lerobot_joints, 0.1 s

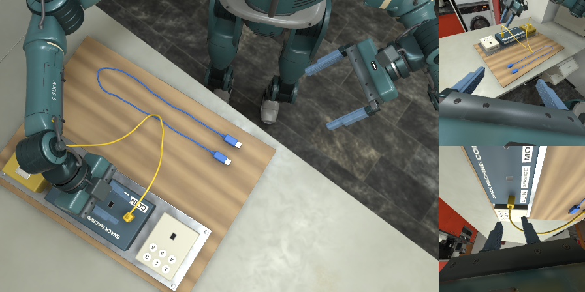R joints 95 39 -81 60 -71 74 119, 647 -221 1190, 31 50 -81, -95 22 -23, 40. L joints 48 44 -6 141 -92 89 6, 357 125 1275, 47 -72 -51, -87 -46 -17, 110. Torso joints 493. Base. Camera 628 -25 2016, -18 -3 -98, -21 98 1
{"right_j1.pos": 95.1, "right_j2.pos": 39.3, "right_j3.pos": -81.1, "right_j4.pos": 60.0, "right_j5.pos": -70.6, "right_j6.pos": 73.7, "right_j7.pos": 119.0, "right_grip.pos": 36, "left_j1.pos": 48.4, "left_j2.pos": 43.7, "left_j3.pos": -5.8, "left_j4.pos": 140.9, "left_j5.pos": -91.7, "left_j6.pos": 89.1, "left_j7.pos": 5.7, "left_grip.pos": 100, "t1.pos": 493.2, "forward.pos": 0.0, "left.pos": 0.0, "turn_left.pos": 0.0}

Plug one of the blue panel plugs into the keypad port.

{"right_j1.pos": 95.2, "right_j2.pos": 41.2, "right_j3.pos": -77.8, "right_j4.pos": 64.8, "right_j5.pos": -70.5, "right_j6.pos": 74.4, "right_j7.pos": 98.7, "right_grip.pos": 36, "left_j1.pos": 48.4, "left_j2.pos": 43.7, "left_j3.pos": -5.8, "left_j4.pos": 141.0, "left_j5.pos": -91.7, "left_j6.pos": 89.1, "left_j7.pos": 5.8, "left_grip.pos": 100, "t1.pos": 493.2, "forward.pos": 0.0, "left.pos": 0.2, "turn_left.pos": 0.0}
